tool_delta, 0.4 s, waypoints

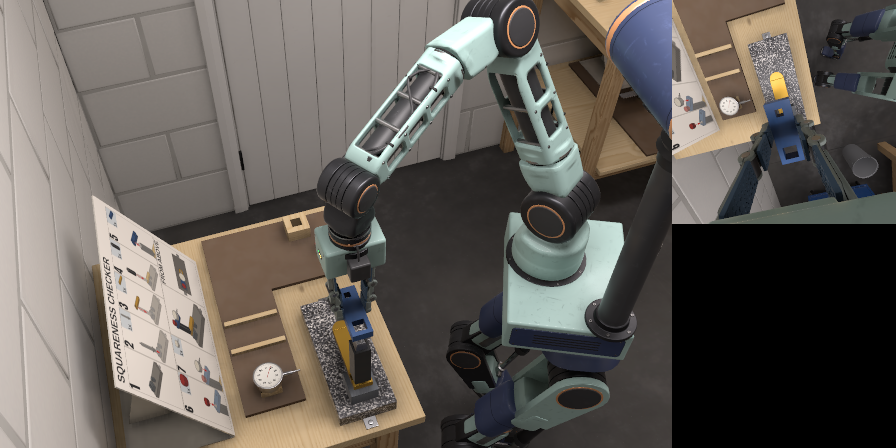R -7 1047 737, 0 100 1, 95 0 30, 35. Base. Camera 1295, -2 75 66, 100 3 0

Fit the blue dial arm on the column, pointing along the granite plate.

R500500506500500500465 B500500500
